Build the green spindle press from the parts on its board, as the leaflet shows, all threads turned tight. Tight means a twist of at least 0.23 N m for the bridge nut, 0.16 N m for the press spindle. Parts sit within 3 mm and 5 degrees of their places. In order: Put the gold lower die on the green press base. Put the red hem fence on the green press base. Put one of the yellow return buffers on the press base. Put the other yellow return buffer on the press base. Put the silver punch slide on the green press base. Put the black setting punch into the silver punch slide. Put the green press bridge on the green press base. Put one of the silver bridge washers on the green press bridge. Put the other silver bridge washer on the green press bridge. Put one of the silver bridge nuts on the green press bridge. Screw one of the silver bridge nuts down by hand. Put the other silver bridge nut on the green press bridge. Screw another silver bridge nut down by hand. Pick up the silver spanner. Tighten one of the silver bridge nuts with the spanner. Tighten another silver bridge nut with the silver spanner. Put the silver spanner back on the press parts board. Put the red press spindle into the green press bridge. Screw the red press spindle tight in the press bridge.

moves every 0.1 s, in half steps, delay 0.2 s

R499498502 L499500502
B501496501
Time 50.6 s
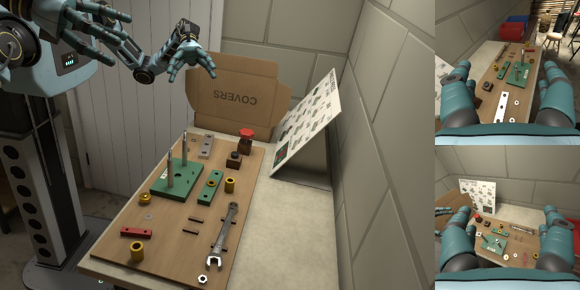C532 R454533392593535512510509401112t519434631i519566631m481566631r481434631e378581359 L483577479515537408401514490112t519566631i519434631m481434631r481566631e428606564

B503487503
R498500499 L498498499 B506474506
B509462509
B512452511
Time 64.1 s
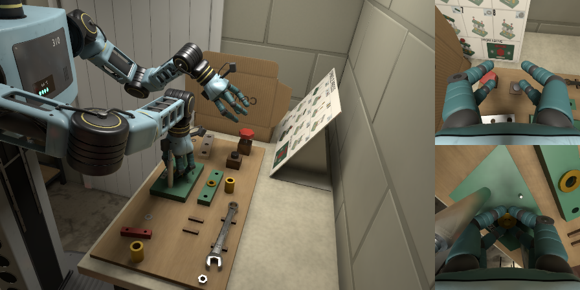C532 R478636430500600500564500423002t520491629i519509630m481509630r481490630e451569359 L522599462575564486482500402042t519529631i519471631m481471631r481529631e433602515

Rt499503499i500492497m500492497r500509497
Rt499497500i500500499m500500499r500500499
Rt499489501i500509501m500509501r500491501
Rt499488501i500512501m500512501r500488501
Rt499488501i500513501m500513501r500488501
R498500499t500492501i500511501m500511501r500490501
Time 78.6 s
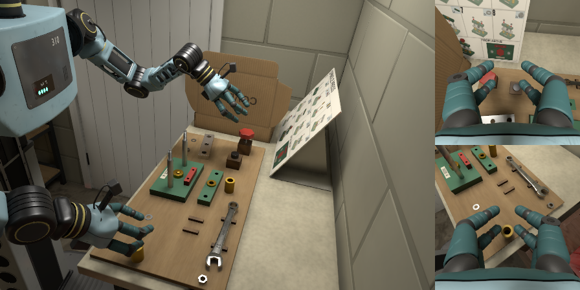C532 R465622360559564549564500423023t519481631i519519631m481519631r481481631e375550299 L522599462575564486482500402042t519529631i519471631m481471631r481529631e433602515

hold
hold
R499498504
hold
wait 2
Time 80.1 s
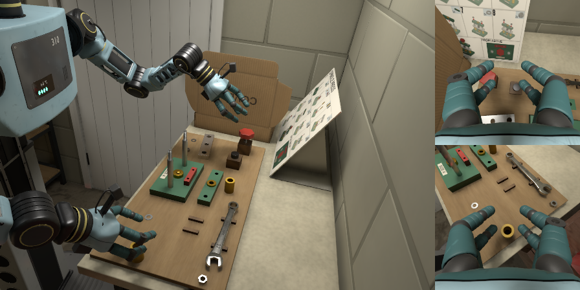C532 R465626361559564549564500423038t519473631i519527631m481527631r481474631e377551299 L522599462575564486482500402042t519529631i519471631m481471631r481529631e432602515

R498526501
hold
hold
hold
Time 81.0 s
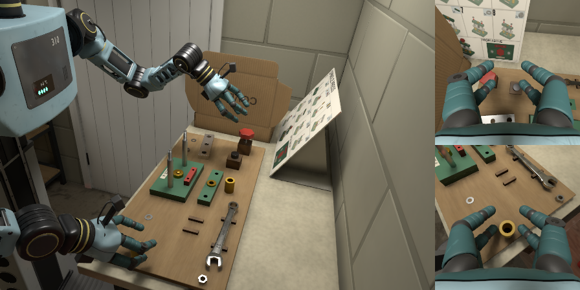C532 R465632361559564549564500423033t519475631i519525631m481525631r481475631e380554298 L522599462575564486482500402042t519529631i519471631m481471631r481529631e432602515

Ri500495500m500495500r500505500
Rt500503499i500495499m500495499r500505499
Rt500508497i500487495m500487496r500513496
Rt500501500i500499500m500497500r500503500
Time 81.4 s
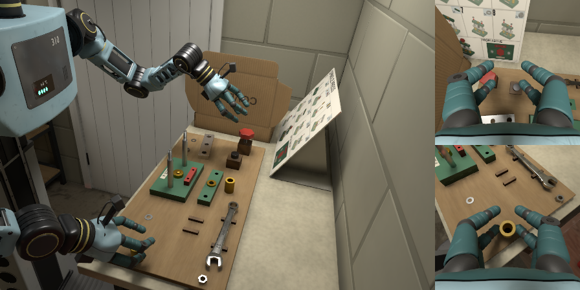C532 R465632361559564549564500423020t519482631i519518631m481520631r481480631e380554298 L522599462575564486482500402042t519529631i519471631m481471631r481529631e432602515

Rt500499501m500497500r500503500
hold
Rm500496499r500504499
Rm500495499r500505499
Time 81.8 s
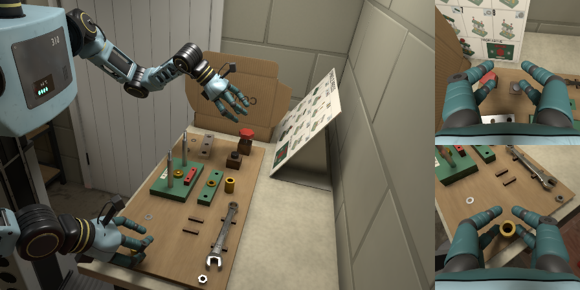C532 R465632361559564549564500423015t519484631i519515631m481520632r481480632e380554298 L522599462575564486482500402042t519529631i519471631m481471631r481529631e432602515

R499498502
R499486502m500494499
R499470502r500506499
R502448506m500494498r500506498
R510432514m500494498r500507498
R534416537500498500500m500493498
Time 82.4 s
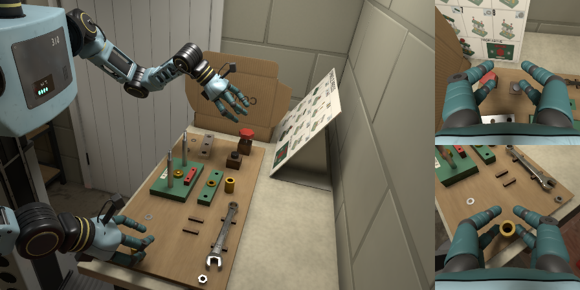C532 R466631361559564549564500423017t519483631i519516631m481519632r481480632e379554299 L522599462575564486482500402042t519529631i519471631m481471631r481529631e432602515

R560408565r500508498
R578402593500496500500m500492498
R583400613500496500500m500492497r500508497
R569400625500496500500r500509497e627536513
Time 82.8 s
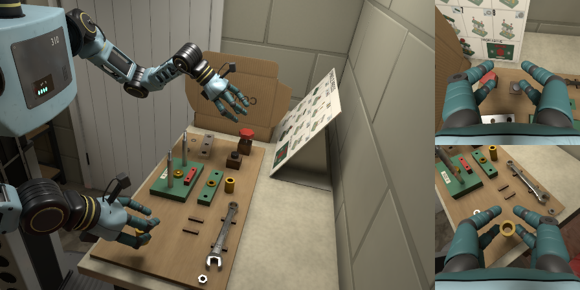C532 R470619365558564550565500424017t519483631i519516631m481519632r481481632e380553298 L522598462575564486483500402042t519529631i519471631m481471631r481529631e432602515

R553402633499496498500m500491497
R528410639499494498500m500491497
R506420643499494498500r500509497
R484438647501494498500m500490497r500510497
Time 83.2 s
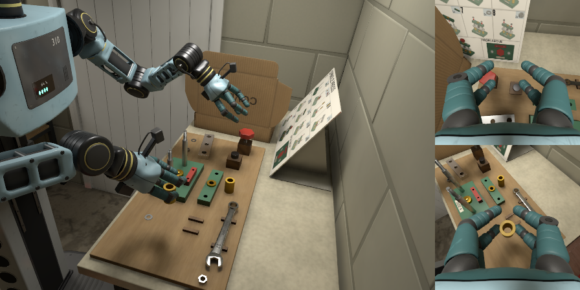C532 R481604383557565551567501425017t519483631i519516631m481519632r481481632e398559300 L522599462575564487483500402042t519529631i519471631m481471631r481529631e432601515

R467456645
R458482625501496498500m500490496r500510496
R459502597r500511496
R470510559m500489496
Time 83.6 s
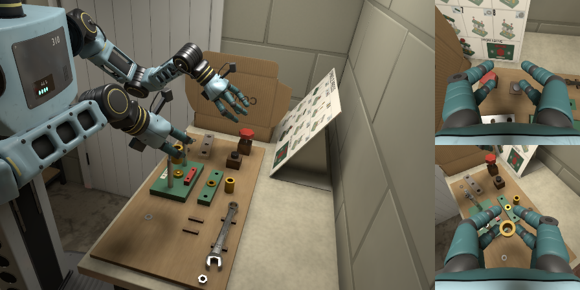C532 R481594406555565552569500427017t519483631i519516631m481519632r481481632e418563308 L522599462575564487483500402042t519529631i519471631m481471631r481529631e432601515

R481508530502498499500
Rr500512496
Rm500488496
hold
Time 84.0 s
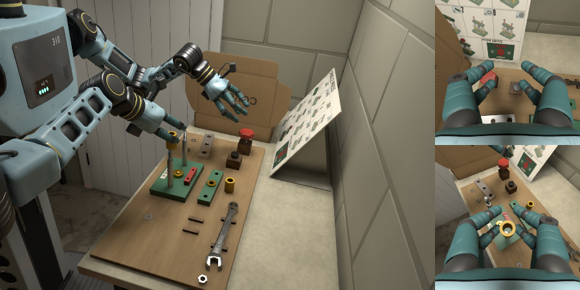C532 R476594418555564553569500428017t519483631i519516631m481519631r481481631e427566315 L522599462575564486483500402042t519529631i519471631m481471631r481529631e432601516

hold
Rm500487496r500513496
R498498501
R498500499r500513495
R498502499499500502500m500486496r500514495
R497506497
R498506499
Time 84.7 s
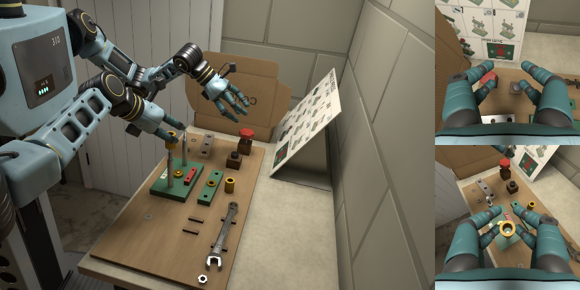C532 R476595418555564554570500428017t519483631i519516631m481519631r481481631e427567315 L522599462575564486482500402042t519529631i519471631m481471631r481529631e432601516

R498508499r500514495
R496508499m500485495
R496510499r500515495
R498512501
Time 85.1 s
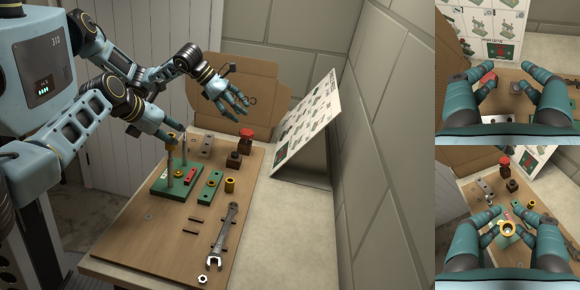C532 R476596418554565553570501428017t519483631i519516631m481519632r481482631e427567315 L522599462575564486482500402042t519529631i519471631m481471631r481529631e432601516

R498514501
R498520501m500484495
R496524501m500484494r500516494
R498528499
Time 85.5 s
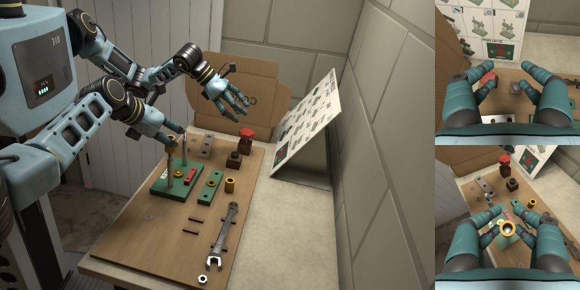C532 R476597418554565553570501428017t519483631i519516631m481519632r481482631e427568315 L522599462575564486482500402042t519529631i519471631m481471631r481529631e432601516

R498524499m500484494
Rr500517494
R498508501m500483494
hold
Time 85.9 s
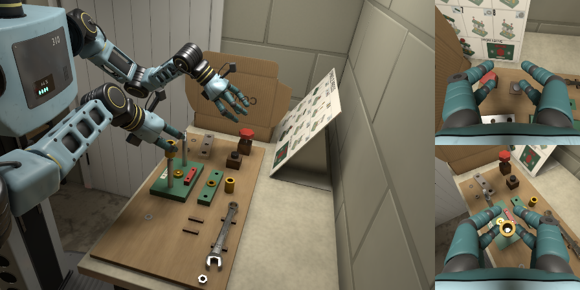C532 R476601418554565553570501429017t519483631i519516631m481518632r481481631e426570315 L522599462575564486482500402042t519529631i519471631m481471631r481529631e432601516

Rm500483493r500518494
hold
Rr500518493
Rm500483493
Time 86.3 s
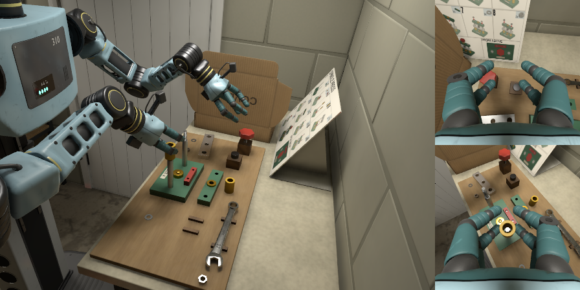C532 R476603418554565553570501428017t519483631i519516631m481518632r481481631e426570315 L522599462575564486482500402042t519529631i519471631m481471631r481529631e432601516

Rr500519493
R498500499m500482493
R498502499502500499500
R498506499r500519492
R498512499m500482492r500520492e498500499
R498514499501500498500
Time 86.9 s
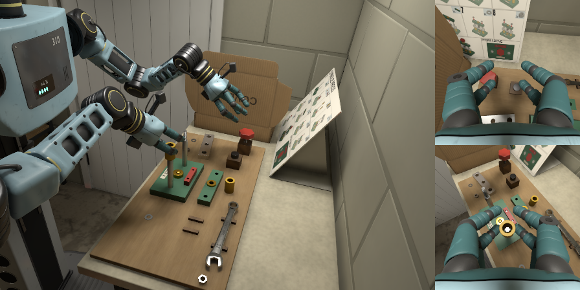C532 R476603418554565554570501428017t519483631i519516631m481518631r481481632e426570315 L522599462575564486482500402042t519529631i519471631m481471631r481529631e432601516

R498516501
R498518501
R498522501500500500500m500481492r500521491
R498528501
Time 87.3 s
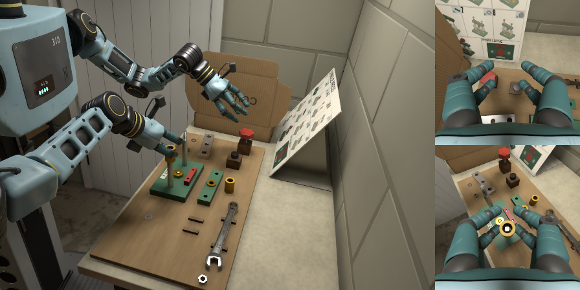C532 R476605418555564554570501428017t519483631i519516631m481518631r481482632e425571314 L522599462575564486482500402042t519529631i519471631m481471631r481529631e432602516

R498538501
R496550499
R496562499m500480492
R498568499r500521491
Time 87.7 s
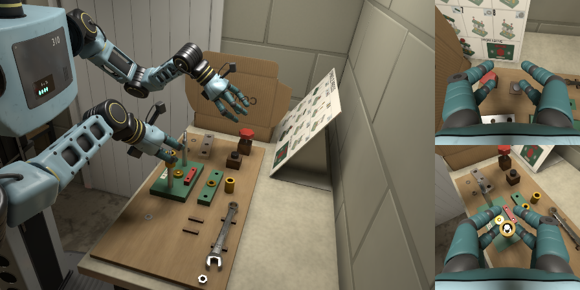C532 R476610418555564554570501429017t519483631i519516631m481518631r481482631e425573315 L522599462575564486482500402042t519529631i519471631m481471631r481529631e432602515

R498570501r500522491
R498566501r500522490
R496554501
R496538501
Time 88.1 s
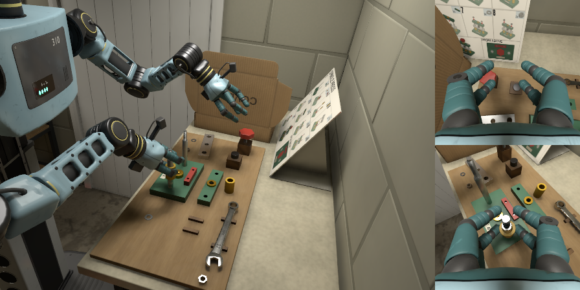C532 R476620418555564554570501429017t519483631i519516631m481518631r481482631e423577315 L522599462575564486482500402042t519529631i519471631m481471631r481529631e432602515

R498526499m500479492r500522490
hold
R498508501
Rr500523490
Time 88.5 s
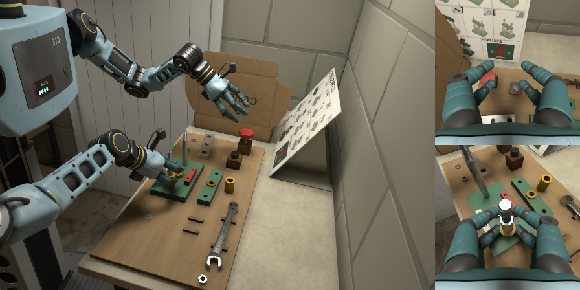C532 R476627418555564554570501429017t519483631i519516631m481518631r481482631e421581316 L522599462575564486482500402042t519529631i519471631m481471631r481529631e432602515

Rm500478491
hold
hold
Rm500477491
Rt500494500i500506500m500482492r500518491
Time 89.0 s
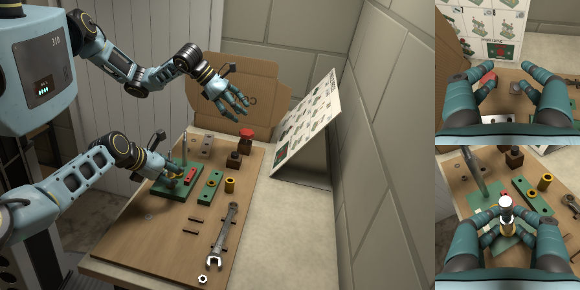C532 R476627418555564554570501429017t519483631i519516631m481518631r481482631e421581316 L522599462575564486482500402042t519529631i519471631m481471631r481529631e432602515

Rt500489500i500512500m500489494r500511493
Rt500490500m500491494r500509493
R498498499m500493495r500508495
Rm500494496r500506496
Rm500496497r500505497
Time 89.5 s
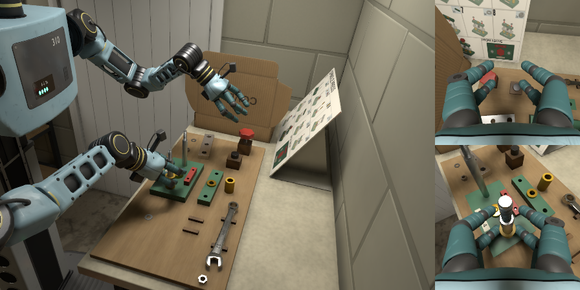C532 R476627418555564554570501429037t519473631i519526631m481519630r481481629e421582316 L522599462575564486482500402042t519529631i519471631m481471631r481529631e432602515

Rm500498499r500503498
Rm500499500r500502499
Rm500501500r500501500
Rm500502501r500499501
Rm500503501r500498501
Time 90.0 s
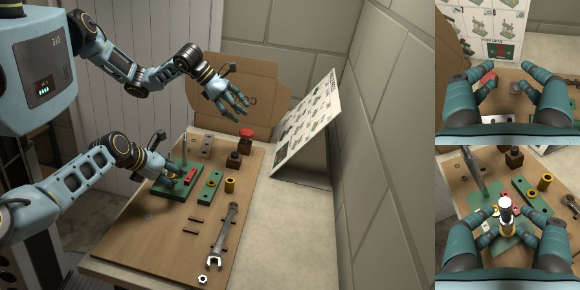C532 R476627418555564554570501429040t519472631i519528631m481520629r481480628e421581316 L522599462575564486482500402042t519529631i519471631m481471631r481529631e432602516

R498498501m500505502r500497502
R498496501m500506502r500494502
R498484501r500494502
R498468501m500504501r500495501 L497502497
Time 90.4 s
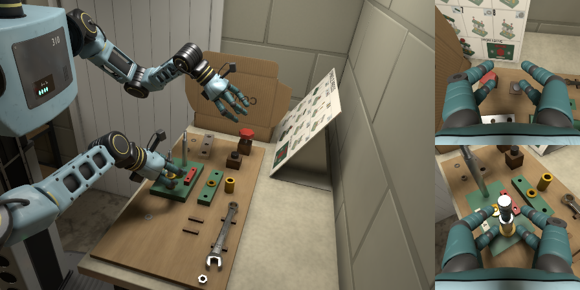C532 R476627418555564554570501428040t519472631i519528631m481523630r481478629e421581316 L522599462575564486482500402042t519529631i519471631m481471631r481529631e432602515

R498438501m500502500e514466492 L496518476501502502500e509492502
R498410501 L495538448502506506500e517488495
R498390501 L491558401503512512500e538480480
R498382501 L487572361505518517500e559474456
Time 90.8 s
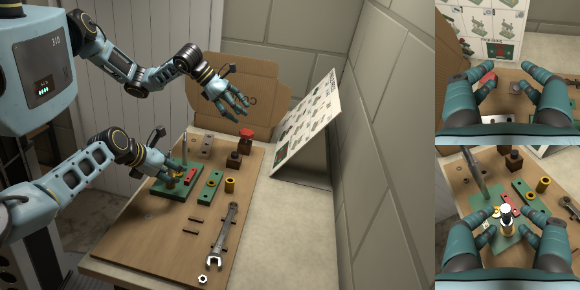C532 R476623418555564554570501428040t519472631i519528631m481527631r481473631e422580316 L522599461575564486482500402042t519529631i519471631m481471631r481529631e433601515

R499388496 L483580331505522519500e574466435
R502398485500498500500 L483582323506522521500e575464421
R513424455500492500500 L483578347505520517500e560470422
R525454419500486500500 L486568384504516514500e546472437
